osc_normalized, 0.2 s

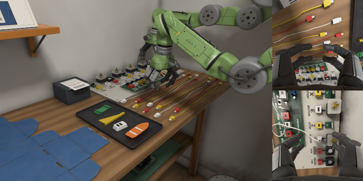R 704 -133 78, 5 24 -97, 100 -1 5, 78, tips 18 -47 147, 18 47 146, -18 52 145, -18 -50 145. L 404 179 89, 11 -11 -99, 34 94 -7, 26, tips 18 21 131, 18 -21 131, -18 -21 131, -18 21 130. Base. Camera -28 831 416, 60 -69 -41, -75 -66 1

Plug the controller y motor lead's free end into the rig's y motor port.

[-0.040, -0.116, 0.191, -0.123, 0.003, 0.005, -0.23, 0.000, 0.000, 0.000, 0.000, 0.000, 0.000, 0.000, -0.015, 0.005, 0.000, 0.007, 0.006, 0.004, 0.002, -0.002, 0.000, 0.000, 0.000, 0.58, 0.000, 0.000, 0.000, 0.000, 0.000, 0.000, 0.000, 0.000, 0.000, 0.000, 0.000, 0.000, 0.002, 0.001, 0.001]
